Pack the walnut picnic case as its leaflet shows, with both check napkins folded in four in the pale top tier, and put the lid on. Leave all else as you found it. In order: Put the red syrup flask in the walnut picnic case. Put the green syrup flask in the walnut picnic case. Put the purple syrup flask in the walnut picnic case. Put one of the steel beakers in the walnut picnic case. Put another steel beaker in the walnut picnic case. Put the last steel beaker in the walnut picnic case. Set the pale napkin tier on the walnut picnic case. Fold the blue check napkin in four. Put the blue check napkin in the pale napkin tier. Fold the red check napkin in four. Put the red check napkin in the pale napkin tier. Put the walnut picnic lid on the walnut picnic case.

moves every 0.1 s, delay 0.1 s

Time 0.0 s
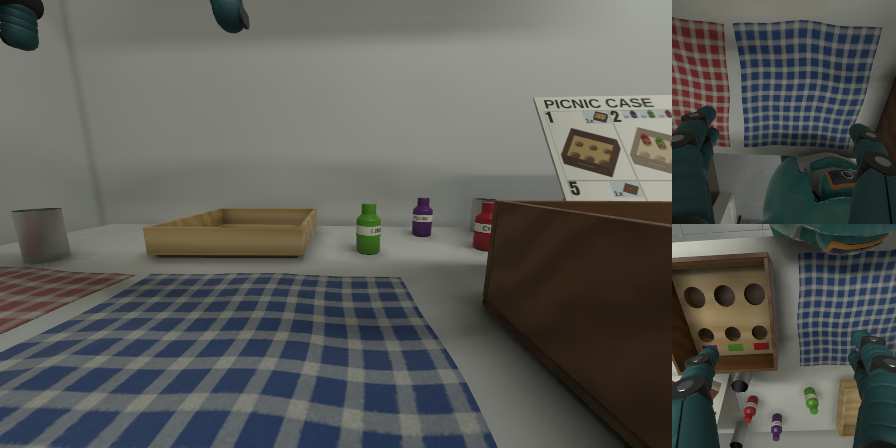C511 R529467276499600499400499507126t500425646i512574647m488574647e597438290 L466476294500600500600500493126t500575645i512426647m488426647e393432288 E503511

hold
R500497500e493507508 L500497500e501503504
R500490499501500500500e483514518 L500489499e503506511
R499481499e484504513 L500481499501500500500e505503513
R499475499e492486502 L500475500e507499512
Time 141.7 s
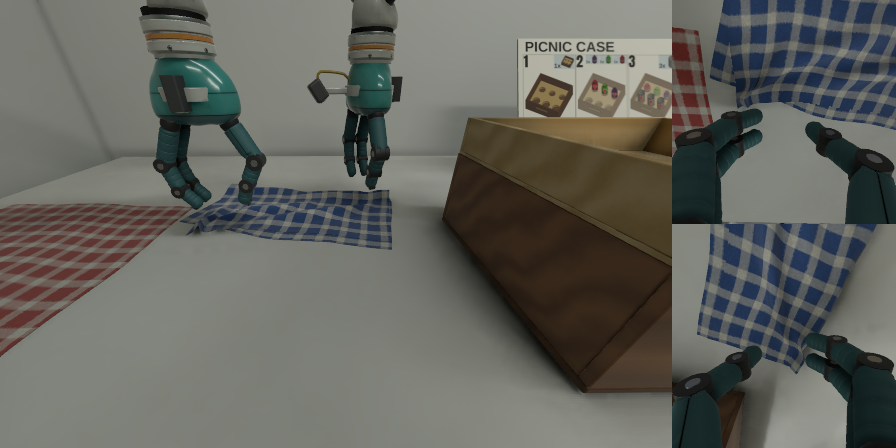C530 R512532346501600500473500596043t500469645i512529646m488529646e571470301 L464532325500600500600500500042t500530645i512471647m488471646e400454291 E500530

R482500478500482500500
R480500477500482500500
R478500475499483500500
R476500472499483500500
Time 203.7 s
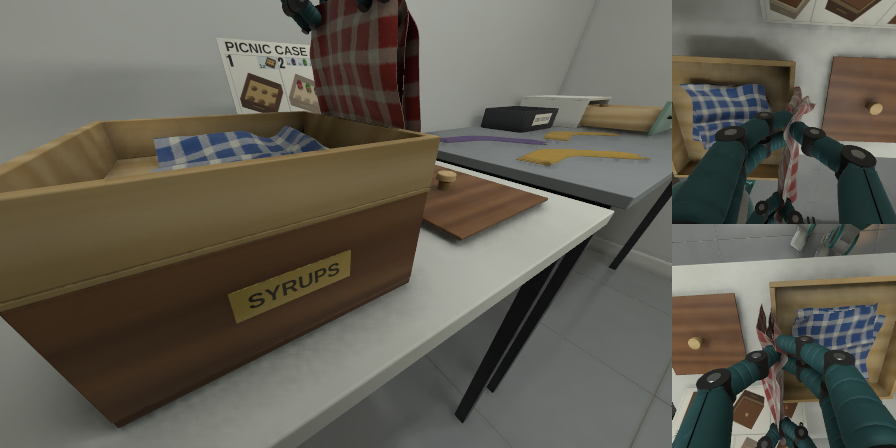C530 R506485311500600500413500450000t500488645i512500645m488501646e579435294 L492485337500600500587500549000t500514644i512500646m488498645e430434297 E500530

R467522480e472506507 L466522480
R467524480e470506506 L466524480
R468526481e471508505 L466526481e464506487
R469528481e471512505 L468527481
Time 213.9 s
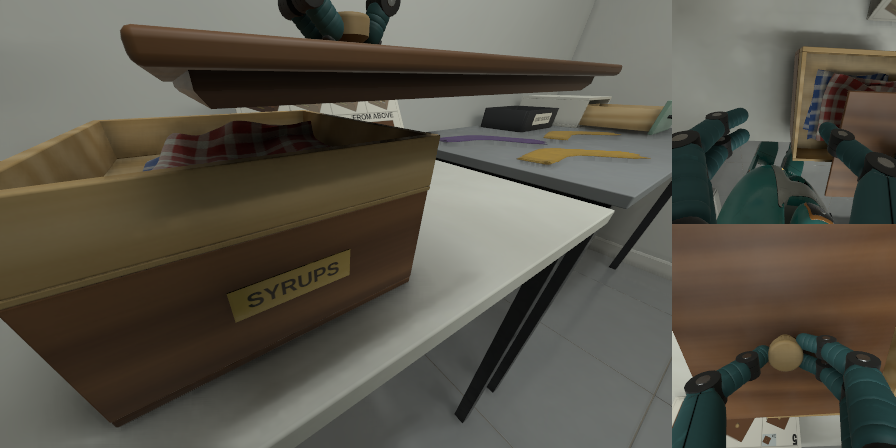C530 R503491307500600500413500451024t500479645i512520646m488520646e576436295 L440475300500600500587500549069t500544646i512457647m488457647e378430260 E500530

R487500502500500501500
R475501504
R468501506
R465501506499500500500
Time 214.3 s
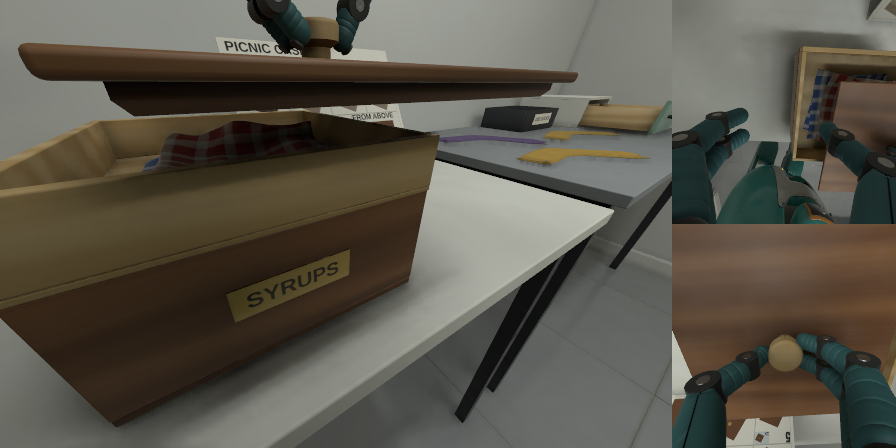C530 R495492309499600500413499451024t500479645i512520646m488520646e571437296 L440475300500600500587500549069t500544646i512457647m488457647e378430260 E500530

R465502506499501501500
R467504506e468502501
R475508504e476502500
R485512502
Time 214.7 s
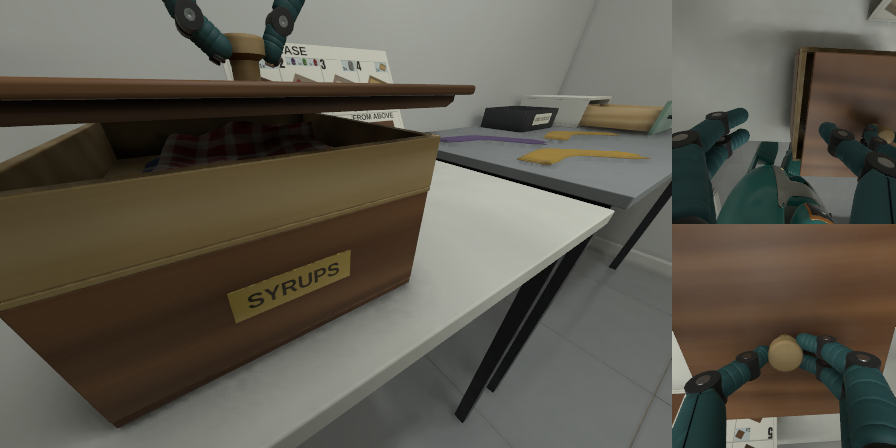C530 R481494311499600499412498452024t500479645i512520646m488520646e557439298 L440475300500600500587500549069t500544646i512457647m488457647e378430260 E500530

R494509501
hold
hold
hold
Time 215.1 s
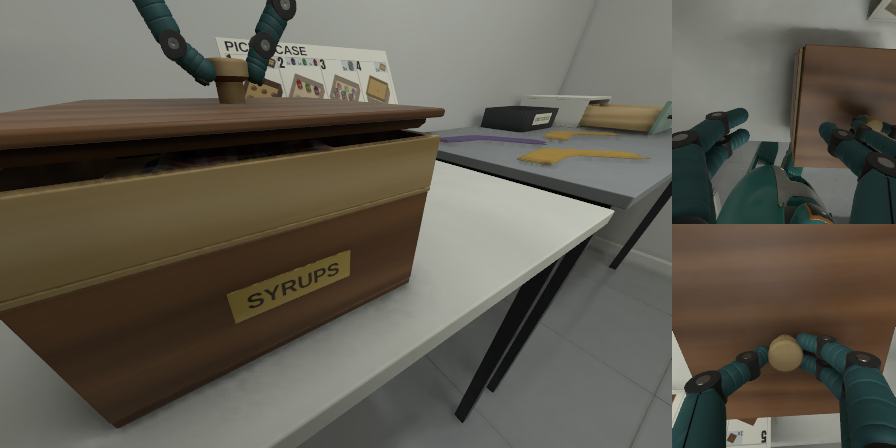C530 R478497312499600499412498452024t500479645i512520646m488520646e552440298 L440475300500600500587500549069t500544646i512457647m488457647e378430260 E500530

R500499500
R500502500
R500504500
R500505499
R500504499
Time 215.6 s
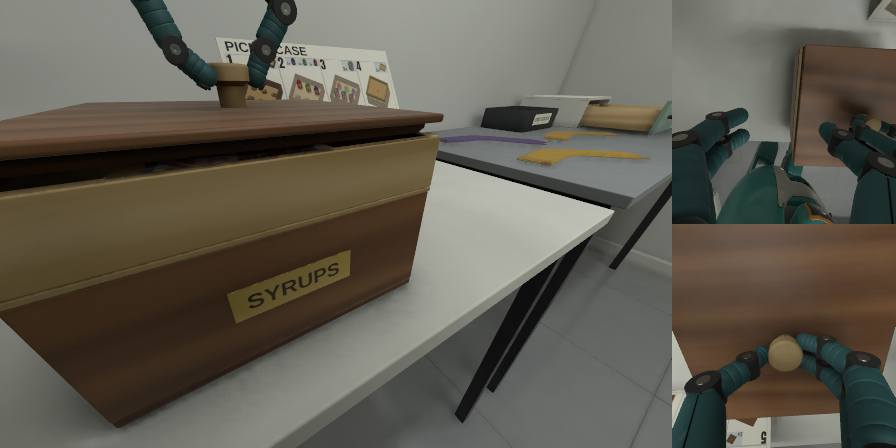C530 R478498312499600499412498452024t500479645i512520646m488520646e553441299 L440475300500600500587500549069t500544646i512457647m488457647e378430260 E500530

R500504500
R500504500
R501505500
R501505500t500525489i500480492
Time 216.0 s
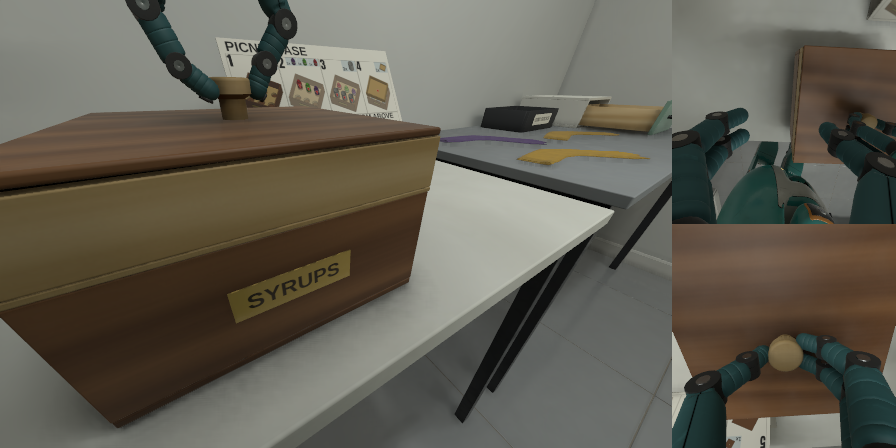C530 R478501312499600499412498452024t500479645i512520646m488520646e553442299 L440475300500600500587500549069t500544646i512457647m488457647e378430260 E500530

R500499500
hold
R500499500
hold
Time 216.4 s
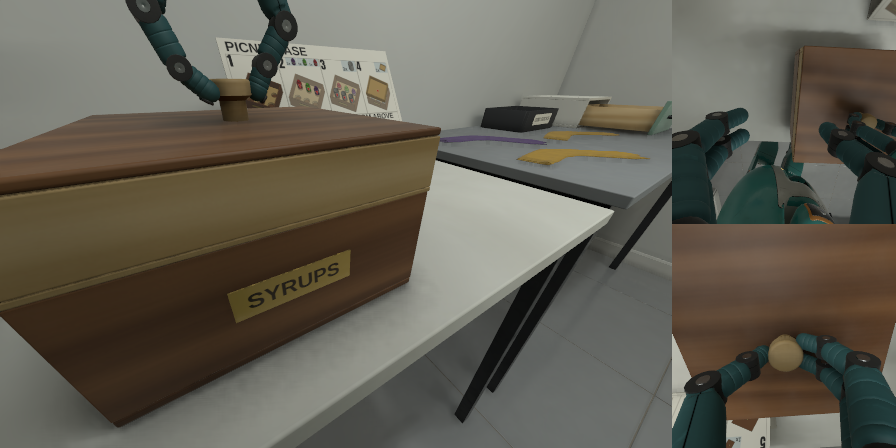C530 R478501312499600499412498452024t500479645i512520646m488520646e553443299 L440476300500600500587500549069t500544646i512457647m488457647e378430260 E500530

hold
hold
R500500500
R500502500
R500503500
R500504500
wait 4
R500505500t500514495i500488496m500488496
R500504500t500501500i500499500m500499500
Rt500499500i500501500m500501500
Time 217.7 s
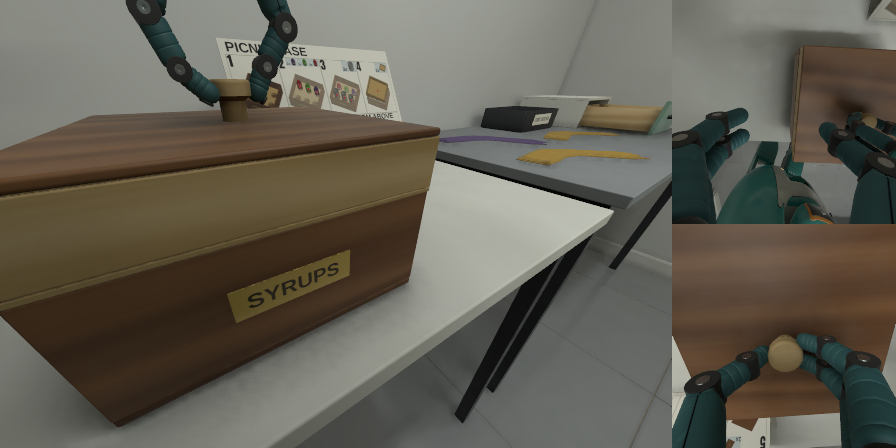C530 R478501312498600499412498452024t500479645i512520646m488521646e553443299 L440475300500600500587500549069t500544646i512457647m488457647e378430261 E500530

R500503500t500498500i500503500m500502500
Rt500497500i500503500m500503500
R500497500t500494500i500507500m500507500
R500485500t500485500i500515500m500515500
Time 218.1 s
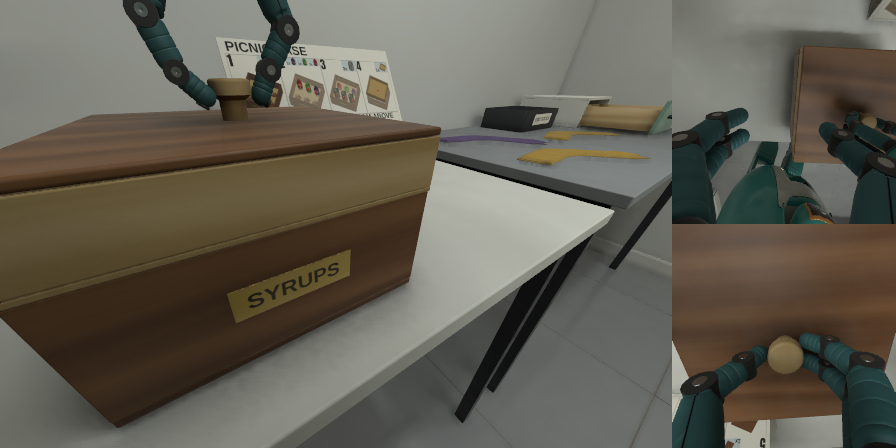C530 R478501312499600499412498452032t500475645i512523646m488524647e553443299 L440475300500600500587500549069t500544646i512457647m488457647e378430260 E500530

R502473500t500482500i500518500m500518500
R514467498i500514500
R528468496
R542479494e540487495
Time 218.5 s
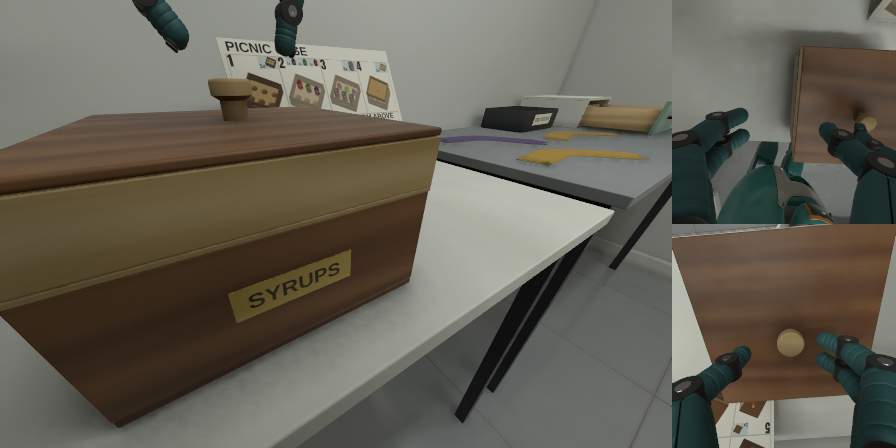C530 R482490311498600499412498452067t500457645i512541647m488541647e555439298 L440475300500600500587500549069t500544646i512457647m488457647e378430260 E500530

R550491493e549491493
R554496492
R555497492500500499500
R555497492
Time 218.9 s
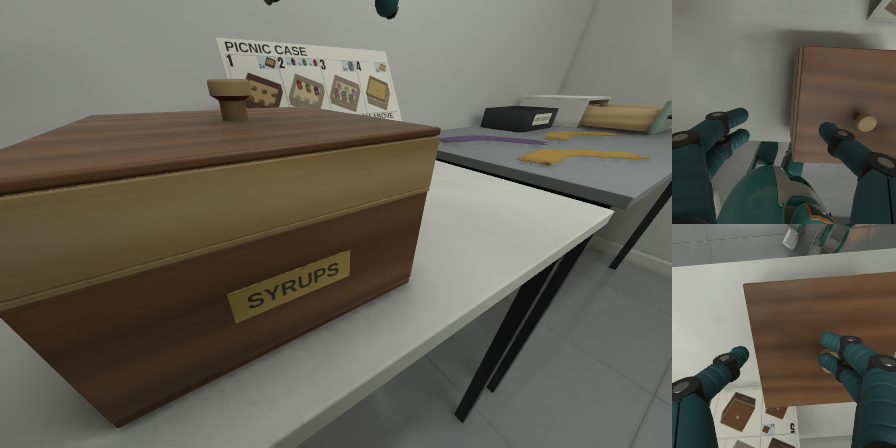C530 R504485308498600500412498452069t500456645i512543647m488543647e575435295 L440475300500600500587500549069t500544646i512457647m488457647e378430260 E500530

R554497492
R554497492e548500477
R555496492e546500472
R555496492e544501468
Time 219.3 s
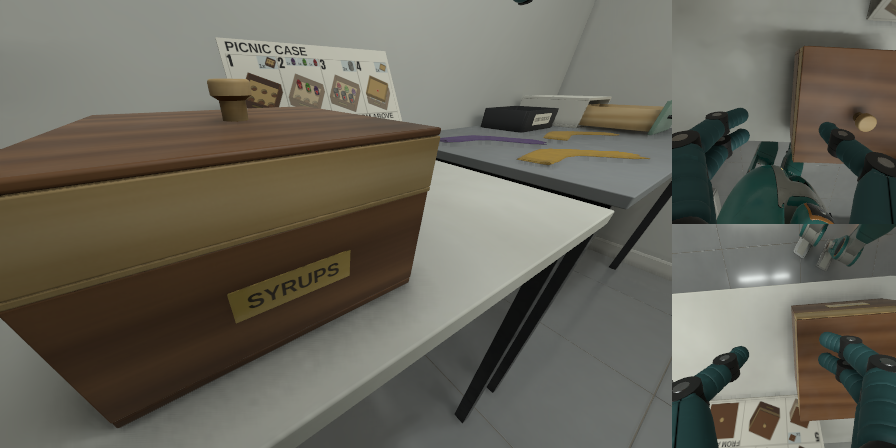C530 R527484304498600500412499452069t500456645i512543646m488543647e597436286 L440475300500600500587500549069t500544646i512457647m488457647e378430260 E500530

R554497492500500498500e540502467
R552497492e536502465
R549495493
R539499494
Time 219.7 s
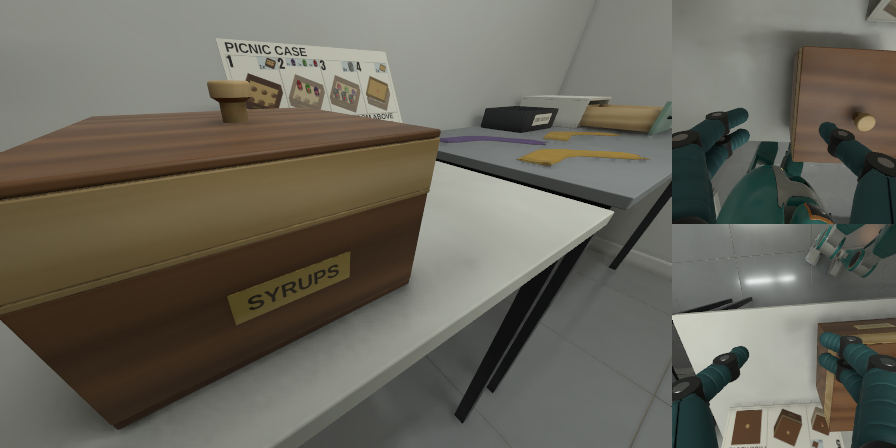C530 R551482300500600501412500452069t500456645i512543646m488543647e616436271 L440476300500600500587500549069t500544646i512457647m488457647e378430260 E500530

R527498496
R513499498
hold
hold
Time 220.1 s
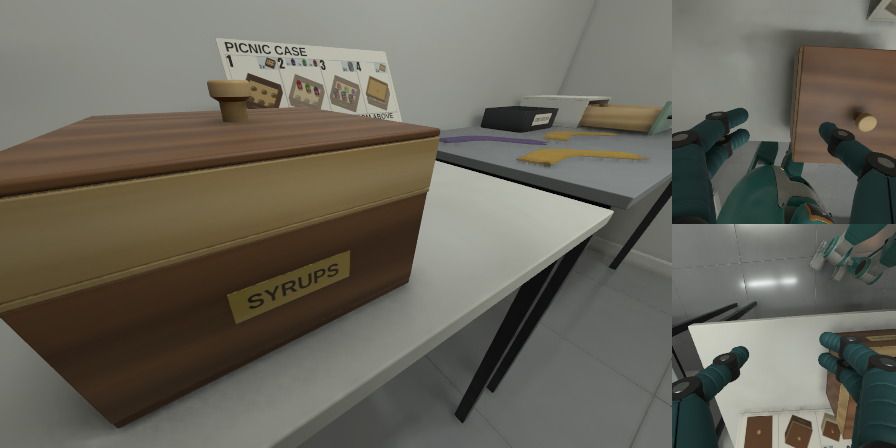C530 R560482299500600500412500452069t500456645i512543646m488543647e623438261 L440476300500600500587500549069t500544646i512457647m488457647e378430260 E500530

hold
hold
hold
hold
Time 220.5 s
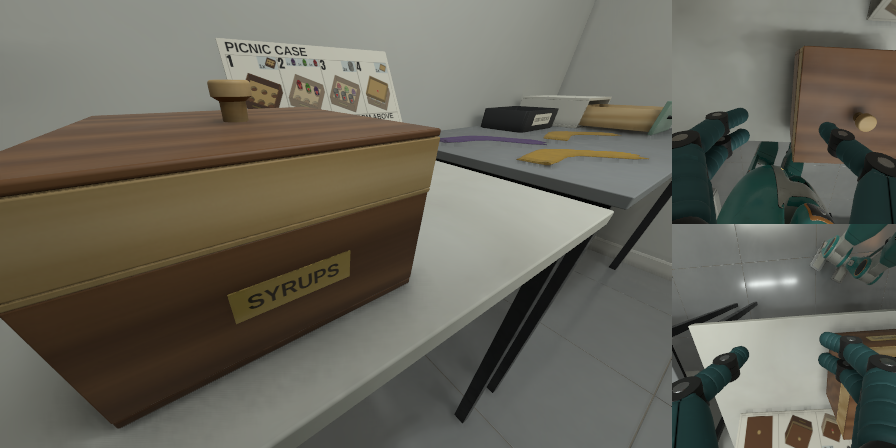C530 R560482299500600500412500452069t500456645i512543646m488543647e623438261 L440476300500600500587500549069t500544646i512457647m488457647e378430260 E500530

hold
hold
hold
hold
